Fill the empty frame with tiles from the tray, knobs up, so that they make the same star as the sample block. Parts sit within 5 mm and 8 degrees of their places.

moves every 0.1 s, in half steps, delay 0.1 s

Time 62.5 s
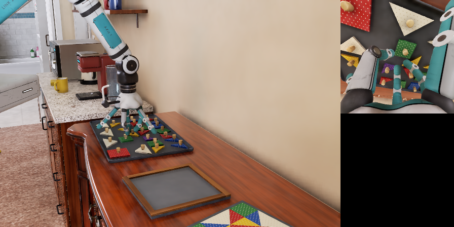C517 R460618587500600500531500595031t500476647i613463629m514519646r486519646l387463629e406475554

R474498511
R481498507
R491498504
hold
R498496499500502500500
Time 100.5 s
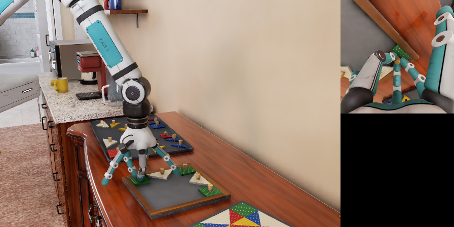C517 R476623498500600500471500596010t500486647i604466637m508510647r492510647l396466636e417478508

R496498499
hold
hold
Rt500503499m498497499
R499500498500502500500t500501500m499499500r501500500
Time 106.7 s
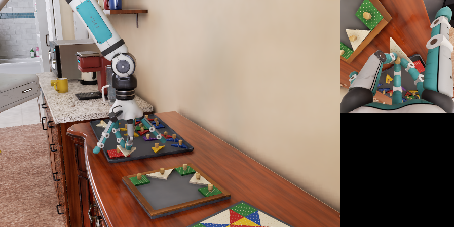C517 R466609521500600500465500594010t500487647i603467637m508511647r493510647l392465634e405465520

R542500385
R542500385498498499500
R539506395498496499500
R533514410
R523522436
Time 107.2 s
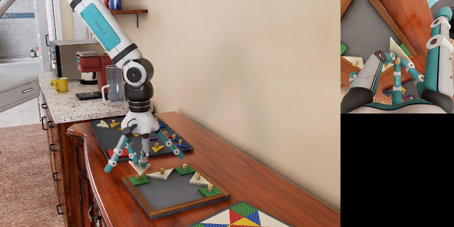C517 R479610490500600501462499592010t500487647i603467637m508511647r493510647l392465634e412473505

R514524460
R505514483
R499504496
hold
hold
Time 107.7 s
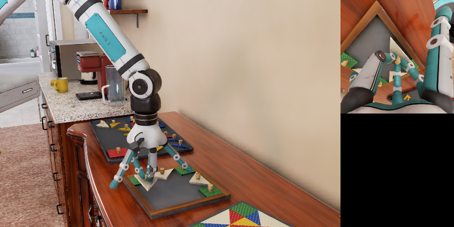C517 R483615480500600500461500592010t500487647i603467637m508511647r493510647l392465634e415479500

hold
hold
R500516500
R500534500500504500500
R498536501t500503499m497498499r501497499
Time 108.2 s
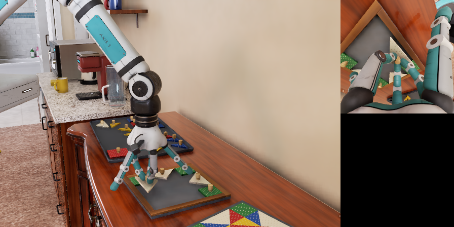C517 R483618480500600500462500592010t500487647i603467637m508511647r493510647l392465634e416479500

R498526501
R496514501
R494504500
R492500498
R494500498
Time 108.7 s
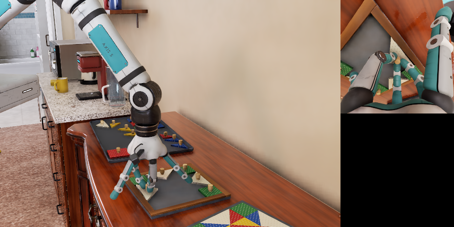C517 R483623481500600500463500593011t500487647i603467637m507511647r492510647l392465634e419483499

hold
hold
hold
R498500499t500502499i502499498m499498499r501499499
R498500499500498500500t500499500i501500500m500499500r500499500
Rm500501500r500501500
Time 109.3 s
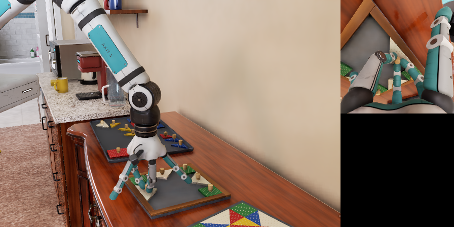C517 R483623480500600500463500593011t500487647i603467638m508511647r492510647l392465634e419483499

Rt500499500m500501500r499501500
Rt500499500m501502500r499501500
Rt500499500r499501500
Rt500495500m503504500r497504500
R496494499t500493500i505498496m505506500r495507500l498499498
R496476499t500493499i507497494m505506499r495507499l496499497
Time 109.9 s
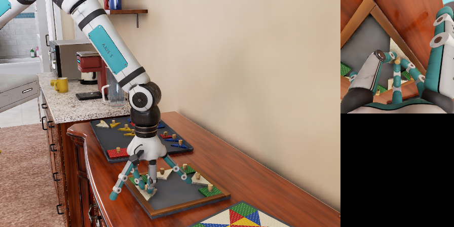C517 R483623480500600500462500593016t500484647i604467637m509514647r491512647l392465634e419483499

R497458503i507497494l496498496
R497448516
R496454536500504500500i503499497
R492474564500508500500
R490492591500510500500l499500499
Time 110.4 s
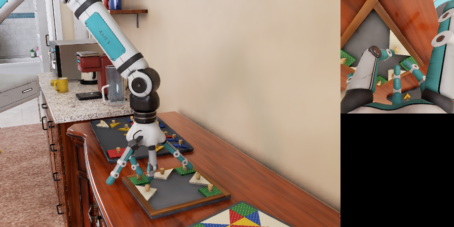C517 R482614484500600500463500593031t500477646i611464631m514519646r486519646l388463630e415477503

R488498613500512500500i502499498
R486498625500514500500i503499497
R488498628500514500500
R488498628502514501500i501500499
R486498627502514501500i501500499
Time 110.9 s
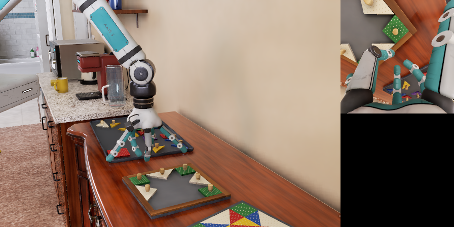C517 R479613515500600499475501597031t500477646i612463630m514519647r486519646l387463629e413472518

R486498627502514499500i502500498
R486498627502512499500
R486498625502512501500
R486498625500514500500i503499497
R488498628500514500500
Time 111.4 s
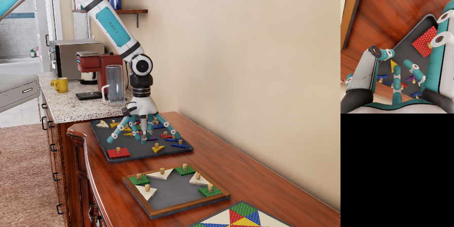C517 R475613550500600499487501599031t500477646i611464631m514519647r486519646l387463629e411472535

R486498627502514501500
R486498627502514499500i502499498
R486498625502514499500
R486498625502514501500
R488496628502514501500
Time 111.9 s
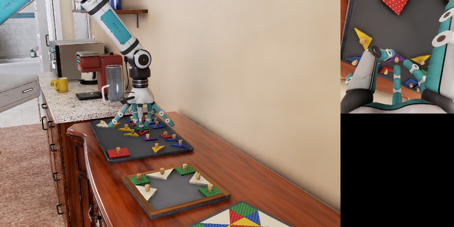C517 R472613586500600499501501600031t500477646i613464629m514519647r486519646l387463629e409477552

R487500623502512501500
R486510611502512501500
R490518591502510499500
R493522560501506498500
R494520534500504500500
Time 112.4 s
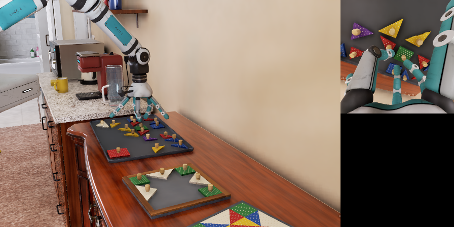C517 R469615618500600500513500599031t500477646i613463629m514519647r486519646l387463629e408487568

R496512513
hold
hold
hold
R497512497t500502500m499498500r501499500
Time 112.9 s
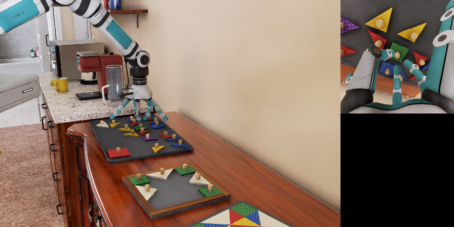C517 R468619622500600499514501599031t500477646i613463629m514519647r486519646l387463629e408491571

R497524497t500504500m497496500r503497500
R499526498t500504500i499500500
R498518499t500505500m497496500r503497500
R496510499t500504500m497496500r502497500
Rt500504500m497496500r502497500
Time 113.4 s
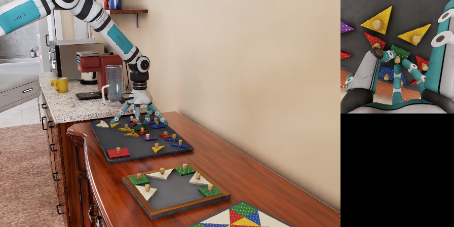C517 R468624622500600499514501599023t500481646i611464631m511516647r488516646l387463629e409495572

Rt500505500m497496500r502497500
Rm497495500r502496500
Rt500505500m497495500r503496500
Rt500505500m497495499r503496500
Rt500501500m499498499r501500500
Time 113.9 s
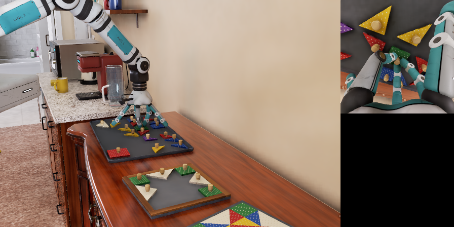C517 R468624622500600499514501599012t500487647i608465633m508511648r491512647l387463629e409495572

Rt500503497i503499497m497497497r501498498l503501502
Rt500503497i501500499l505502505
Rl505502504
Ri501500500m498497498r502499499l505501504
R499494498
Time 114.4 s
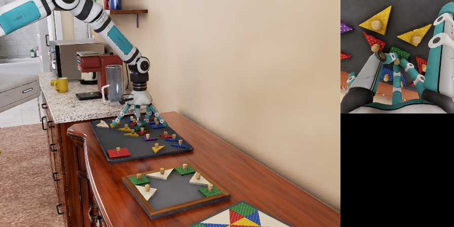C517 R468624622500600499514501599011t500487647i607465635m507510647r491511646l391465633e409495572

R499478498i501500499l503501502
R497458497
R498444485i497501502l502501502
R501444469
R507452442
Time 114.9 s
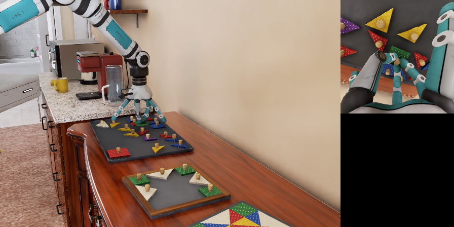C517 R468617621500600500514500599011t500487647i607466634m507510647r491512646l396466636e408490570

R509464413500498500500i498500501r501498499
R512480389
R514492375500498500500
R516498369
R516498367
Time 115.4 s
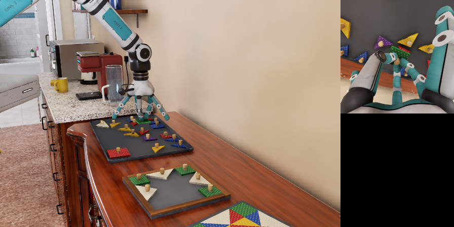C517 R472609597500600500513500599011t500487647i603466637m507510647r491511646l396466637e408478556

R514498367498498499500
R516498369
R516498369500498500500
R516496369500498500500
R514498369
